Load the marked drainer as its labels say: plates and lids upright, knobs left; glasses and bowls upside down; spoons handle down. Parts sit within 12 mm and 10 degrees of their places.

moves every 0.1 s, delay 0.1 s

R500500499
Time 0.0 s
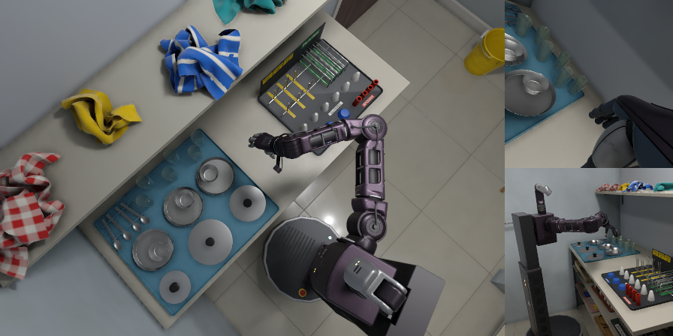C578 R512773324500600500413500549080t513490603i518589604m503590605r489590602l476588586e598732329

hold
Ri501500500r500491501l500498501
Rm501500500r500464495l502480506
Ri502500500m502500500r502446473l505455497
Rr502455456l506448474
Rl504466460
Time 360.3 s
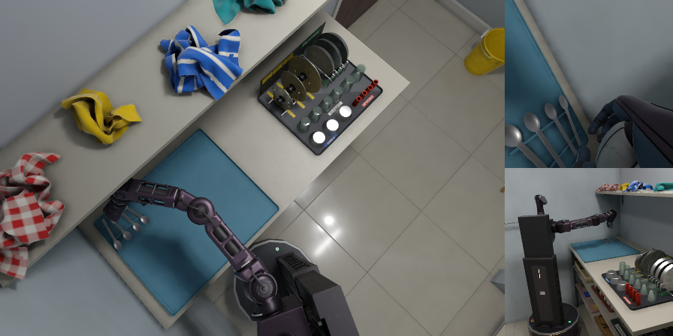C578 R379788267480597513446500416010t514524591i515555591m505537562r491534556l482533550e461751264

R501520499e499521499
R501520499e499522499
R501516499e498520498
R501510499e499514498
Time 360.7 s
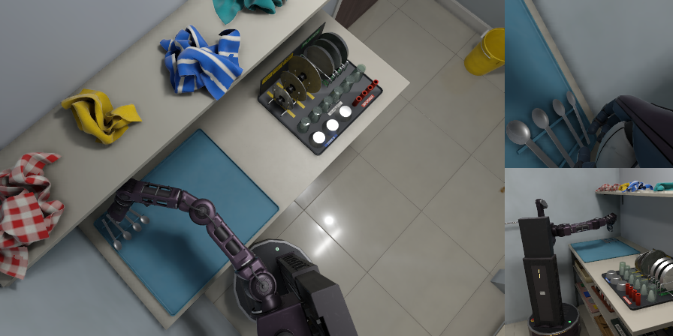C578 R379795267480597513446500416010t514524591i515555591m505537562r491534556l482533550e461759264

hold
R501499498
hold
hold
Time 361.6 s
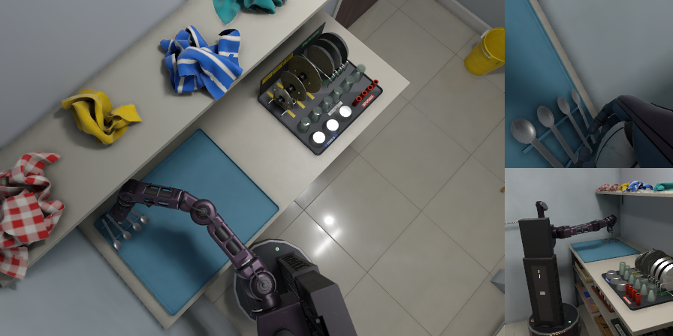C578 R379801267480597513446500416010t514524591i515555591m505537562r491534556l482533550e461764265

R502523498500499500500
R502516498
R501508499
R501503499
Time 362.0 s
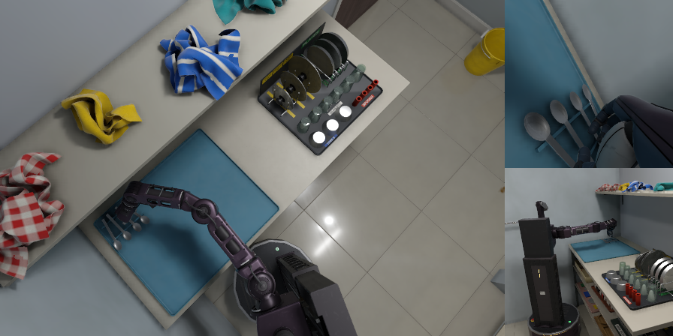C578 R379809267480597513447500415010t514524591i515555591m505537562r491534556l482533550e462767265

hold
hold
hold
R501508499
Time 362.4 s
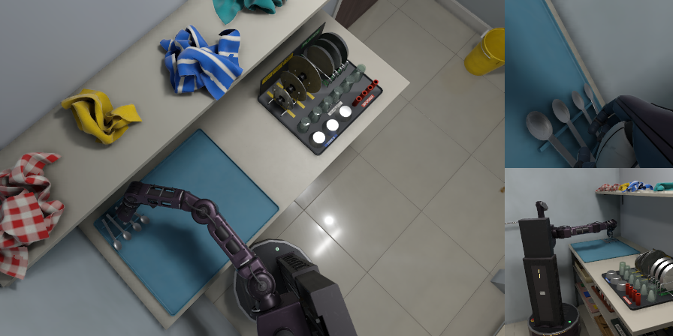C578 R379811267480597513447500415010t514524591i515555591m505537562r491534556l482533550e462767265

R501517499
R501525499
R501526499
R501522499
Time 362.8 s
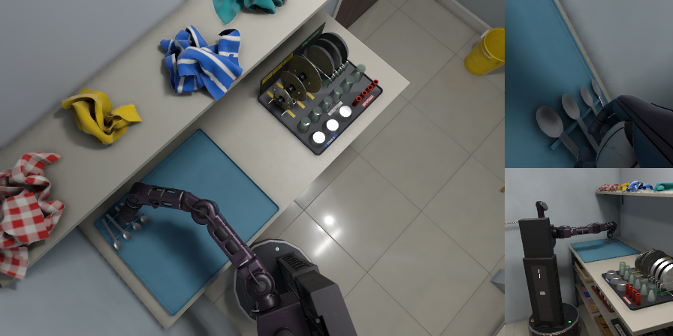C578 R379818267480597513447500415010t514524591i515555591m505537562r491534556l482533550e462769265

R501516499501500501500
R501508498
hold
R501500499
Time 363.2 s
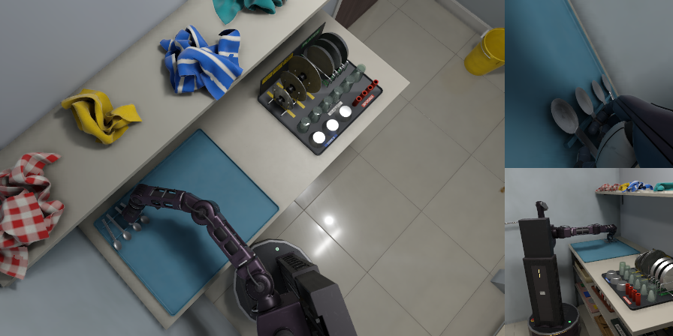C578 R379824267479597513447500415010t514524591i515555591m505537562r491534556l482533550e461771265

hold
hold
Rt500505500i500495500
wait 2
Ri500495500
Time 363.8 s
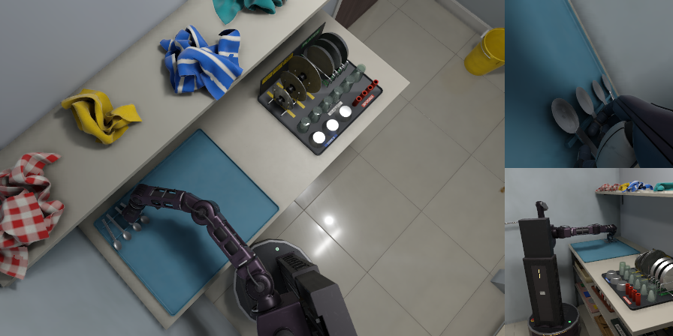C578 R379824267479597513447500415005t514527591i515552592m505536562r491534556l482533550e461772265

Ri500495500
Rt500496500
Rt500499499i500499499r500500499l500500499
Rt501503498i501498498m500500498r500500498l501500498
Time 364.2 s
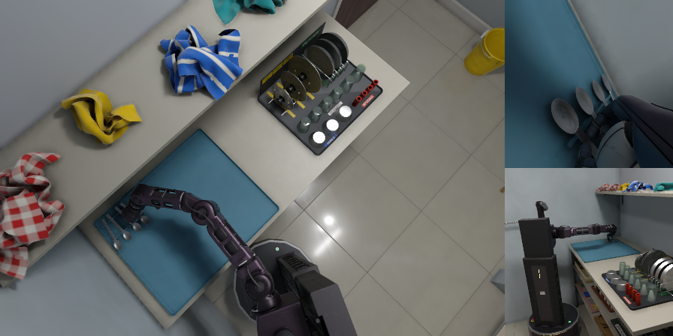C578 R379824267479597513447500415002t514527591i515548592m505536562r491534556l482533550e461772265

Rt501503498m500500497r500500497
Rt501504498i501496498l501500498
Rt500503499m500500497r500500498l500500498
Rm500500497r500500498l500500498
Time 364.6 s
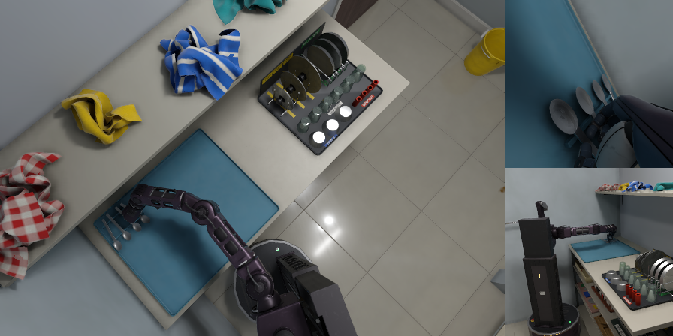C578 R379824267479597513447500415002t515528589i516548591m505536560r492534553l482533548e461772265

Rr500500498l500500498
Rt500504499m500500498r500500498l501499499
hold
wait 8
R501488499
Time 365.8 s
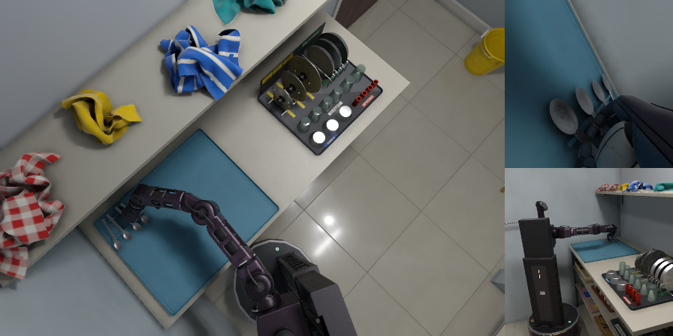C578 R379824267479597513447500415001t514528590i516548591m505537556r492533550l483532546e461772265

R502476499499501500500
R506463502498503501500
R512456505497505502500
R520453511493509503500
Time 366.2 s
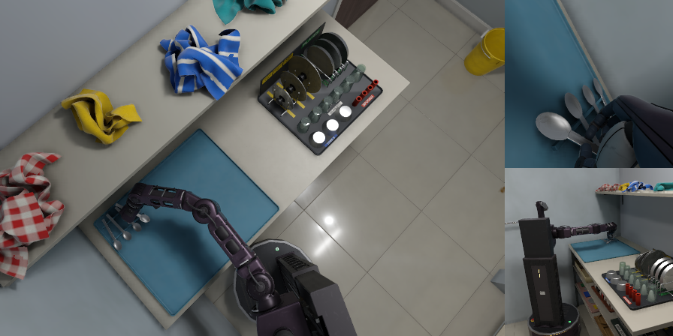C578 R380816267479597512446499416001t514528590i516547591m505537556r492533550l483532546e463769267

R527455515490513505500
R530458518489515506500
R531459518488515506500
R530462518488514506500
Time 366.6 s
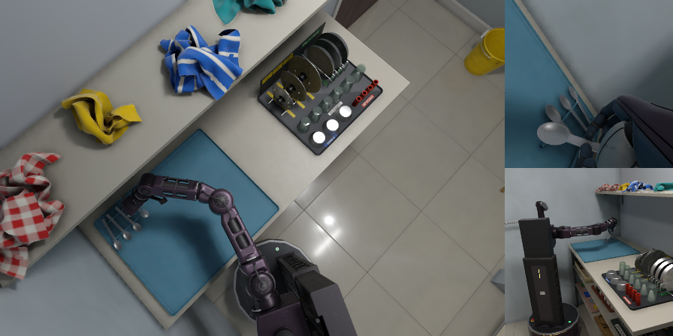C578 R387801272475597506435488425001t514528590i516547591m505537556r492533550l483532546e477768275

R529465518488514506500
R528467518487514506500e529511507
R528468519487515506500
R527471519487514506500
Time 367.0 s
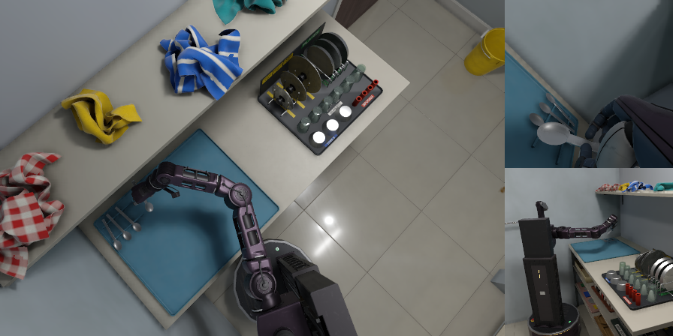C578 R400784280466594495422469445001t514528590i516547591m505537556r492533550l483532546e491771280

R527474518487514506500
R526476518487514506500
R524479519488514506500
R521482518489513505500
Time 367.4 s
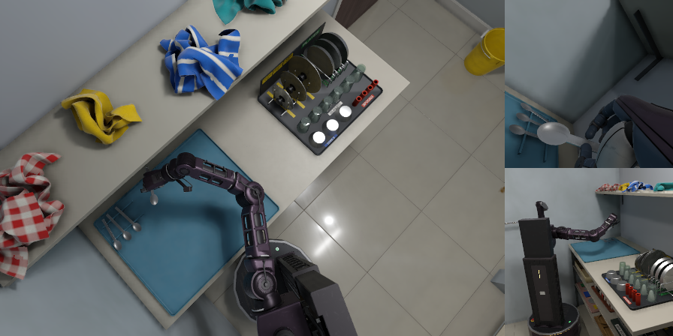C578 R409774287458590487417456465001t514528590i516547591m505537556r492533550l483532546e502776281

R519486516490512505500e516511499
R514490512492509504500
R509493507494506503500
R505496503
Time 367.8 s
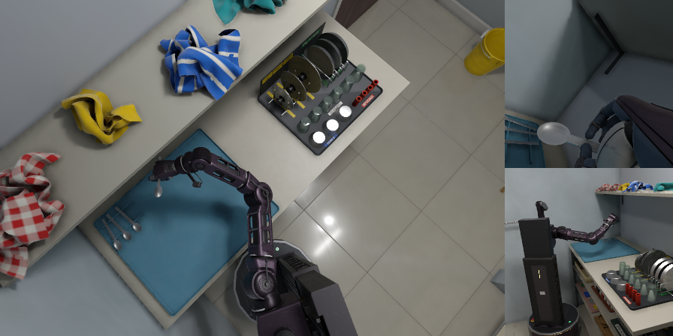C578 R418767295448583481417445489001t514528590i516547591m505537556r492533550l483532546e509779281

hold
hold
hold
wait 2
R498499498
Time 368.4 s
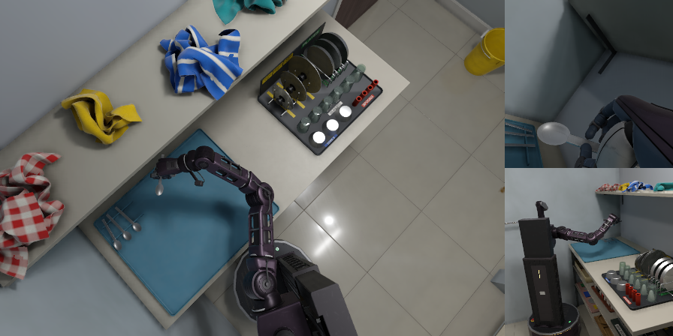C578 R419766296446582480417444493001t514528590i516547591m505537556r492533550l483532546e510780281

R498500497
hold
hold
hold
R499499499 B498499497
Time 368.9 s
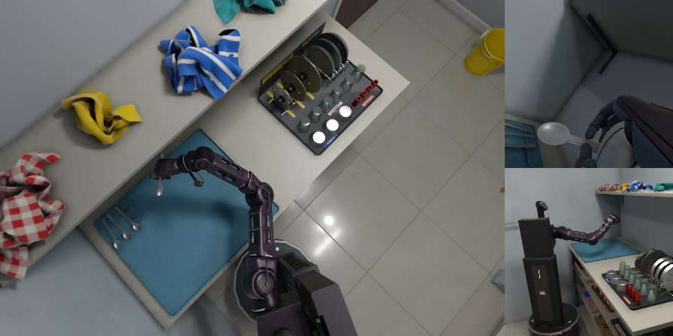C578 R419766296446582480417444493001t514528590i516547591m505537556r492533550l483532546e510780281

B492495488
B483490475
B474485462
B466481450
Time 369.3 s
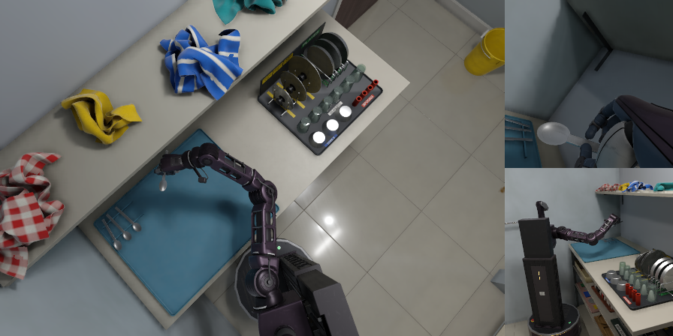C578 R422766300446582482417444495001t514528590i516547591m505537556r492533550l483532546e516779285

B460477441
B455475434
B452474429
B449473426
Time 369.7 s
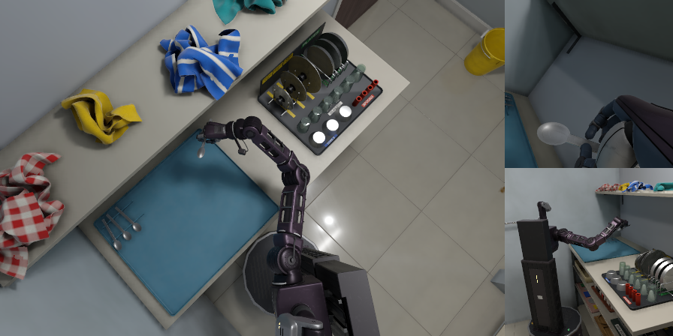C578 R464766335443582492418444510001t514528590i516547591m505537556r492533550l483532546e550779302

B449473426
B450473427
B455475433
R497499497 B459477439
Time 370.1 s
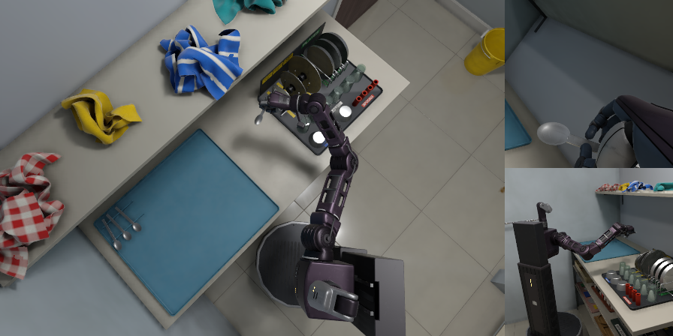C578 R514766363443582503421444526001t514528590i516547591m505537556r492533550l483532546e597779313

B465481448
B473485460
B481489472
B491494485
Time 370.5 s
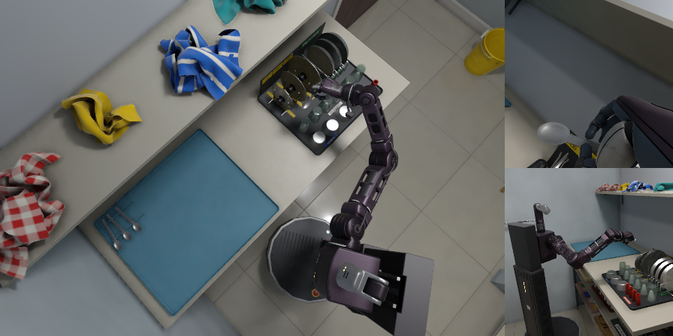C578 R565766379444582514428444541001t514528590i516547591m505537556r492533550l483532546e631779315

hold
hold
hold
hold
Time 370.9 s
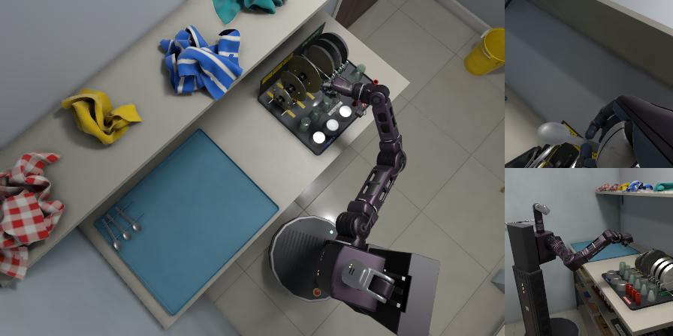C578 R571766380445582516429444542001t514528590i516547591m505537556r492533550l483532546e637779315

hold
hold
hold
R505498500499503502500
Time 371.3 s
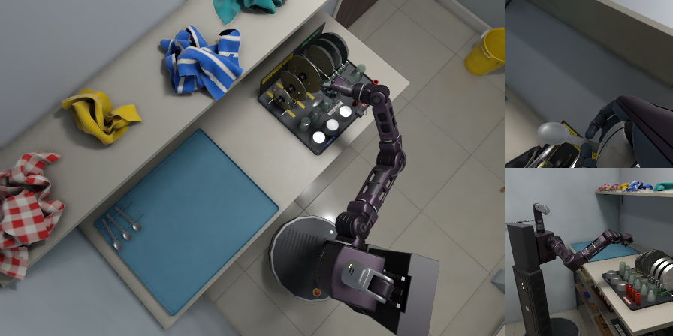C578 R572766380445582516429444543001t514528590i516547591m505537556r492533550l483532546e637779315

R512496502497506505500
R520494503496509508500
R524493504495512510500
R527494505495514512500
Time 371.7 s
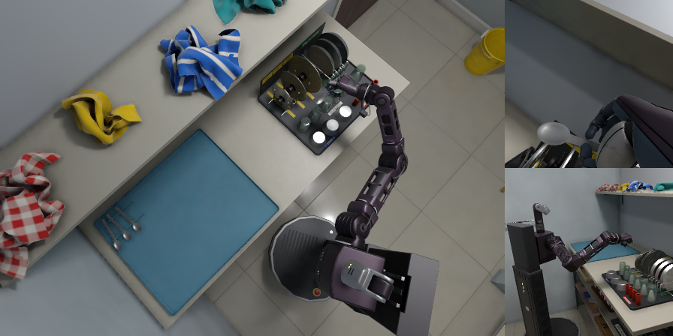C578 R577764382440578517438441551001t514528590i516547591m505537556r492533550l483532546e639781313

R529495506495514513500
R529498507495514513500
R529500508495514513500
R529502508495515513500
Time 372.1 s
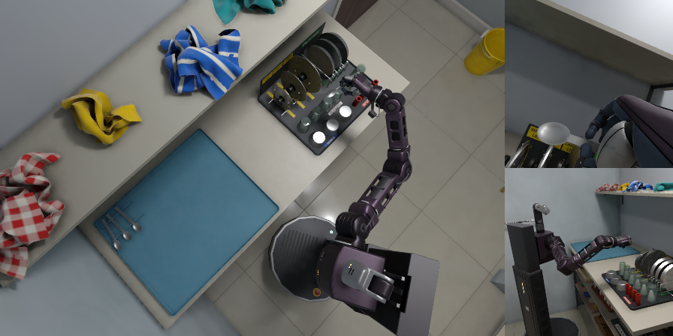C578 R587763384432570524457436564001t514528590i516547591m505537556r492533550l483532546e644785308

R529504509496515513500
R529506509497514513500
R530508510497514513500
R530511511497515514500
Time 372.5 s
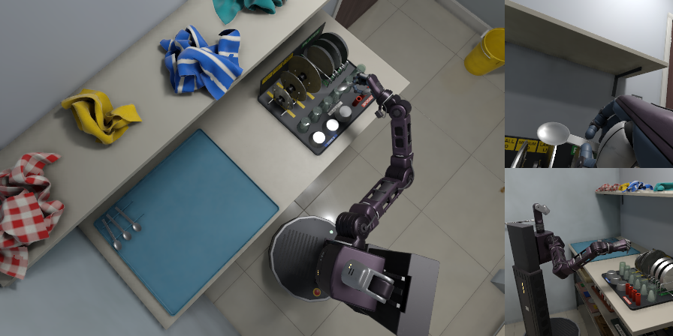C578 R601764389426557535486435575001t514528590i516547591m505537556r492533550l483532546e648789302

R530512512497515514500
R530514512498514514500
R531515512499514513500
R532517513499515513500
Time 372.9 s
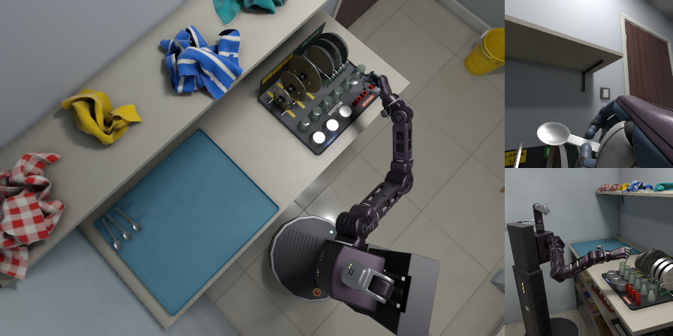C578 R614769395424543549514438577001t514528590i516547591m505537556r492533550l483532546e650795297

R533519514500515514500
R533521515500514514500
R533522515501514514500
R532522515501513513500
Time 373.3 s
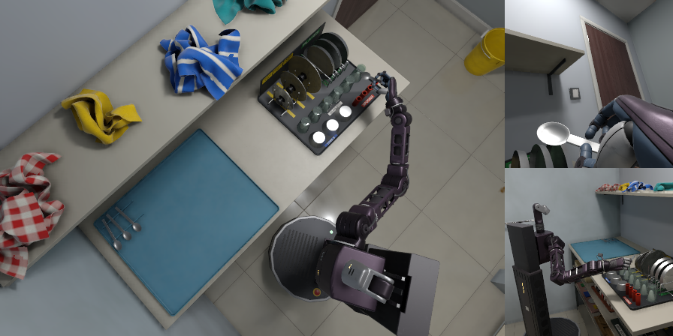C578 R628777401428529563541444572001t514528590i516547591m505537556r492533550l483532546e648802295

R529520513501511512500
R522515511501509509500
R515511507501507506500
R507505503
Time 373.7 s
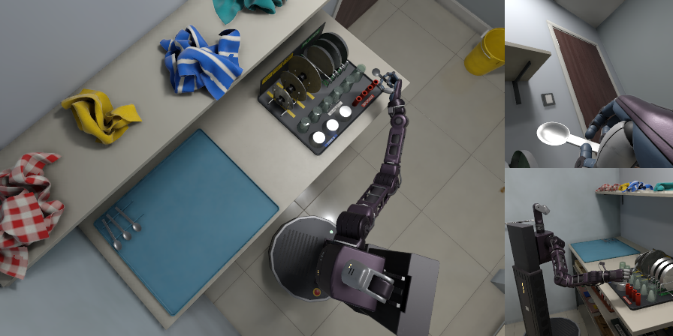C578 R639784407434517573559451564001t514528590i516547591m505537556r492533550l483532546e642808297

R502501500500501501500
hold
hold
hold
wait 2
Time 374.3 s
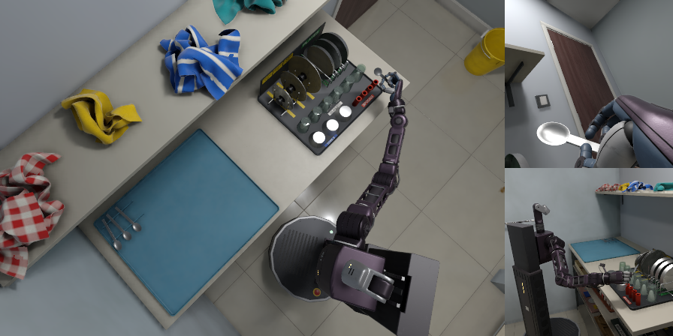C578 R640785408435516575561452563001t514528590i516547591m505537556r492533550l483532546e641809298

R498498499
hold
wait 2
R493502505502499502500
R487505511504497505500
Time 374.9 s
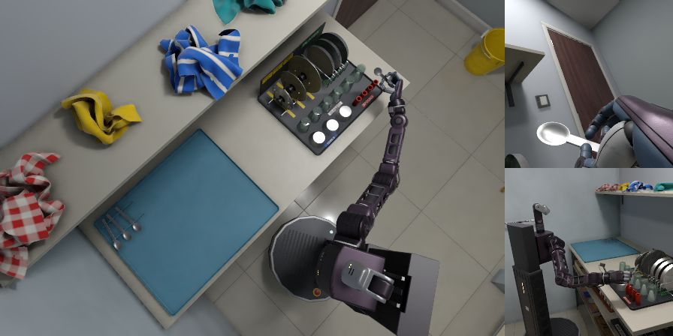C578 R640785408435516575561452563001t514528590i516547591m505537556r492533550l483532546e641808298

R481508516506494507500
R478510518506493507500
R478510518506493507500
R481509515506495506500e476487524
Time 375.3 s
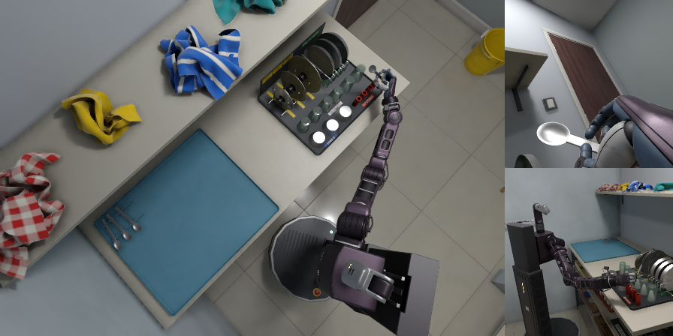C578 R634788414430505571561452564001t514528590i516547591m505537556r492533550l483532546e629811307

R488510509504497504500e487488515
R494510503e496494507
R498507499
hold
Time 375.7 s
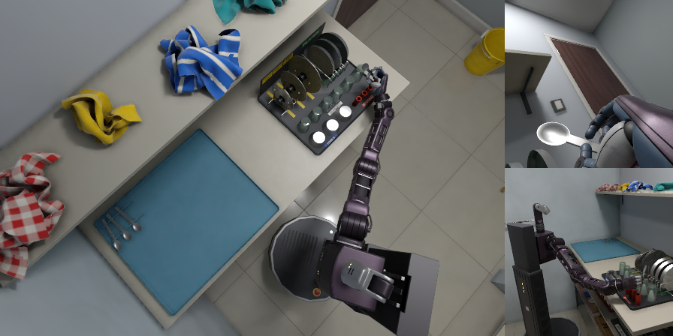C578 R629791418426497567560453564001t514528590i516547591m505537556r492533550l483532546e622807313

hold
hold
R499502498500499500500
R499504497500499501500
R499503497498499502500e503501497
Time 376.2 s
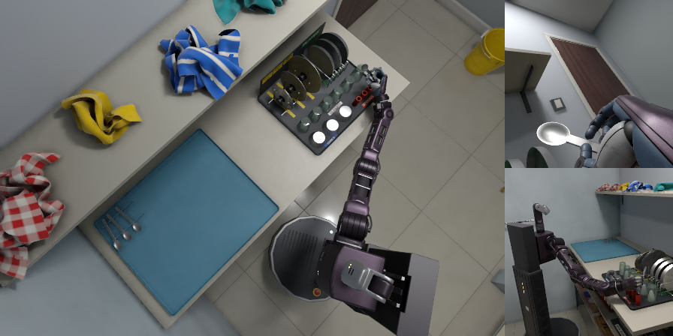C578 R629793418426497567560453564001t514528590i516547591m505537556r492533550l483532546e622808313

R499501497496500503500e507503494
R501498498494500506500
R505496499492500509500
R508495500490500511500
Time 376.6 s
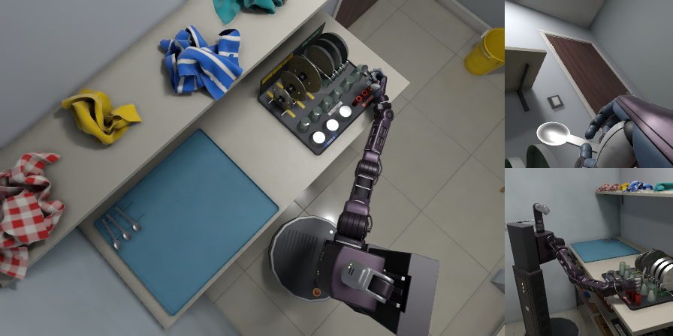C578 R629794418426497567562459567001t514528590i516547591m505537556r492533550l483532546e624809311

R511495500488500512500
R513495500488500512500
R513496499488500511500
R514500498489501511500
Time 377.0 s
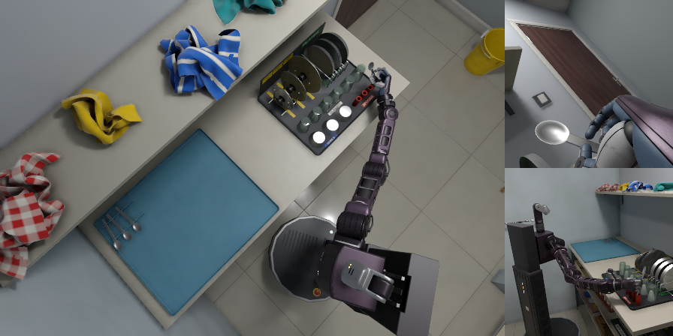C578 R633792418426496567566477572001t514528590i516547591m505537556r492533550l483532546e632806308

R515504497490501510500
R515507496492500506500
R513510494492500502500
R509514493493500499500
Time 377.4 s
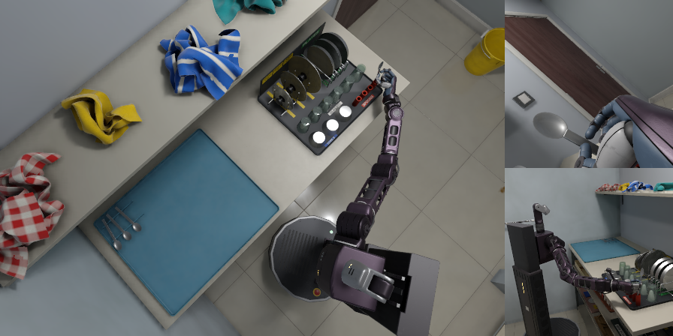C578 R640793418427495568568497573001t514528590i516547591m505537556r492533550l483532546e638801306

R506516494494500498500
R504517495496500497500
R502515496497500497500
R500509497
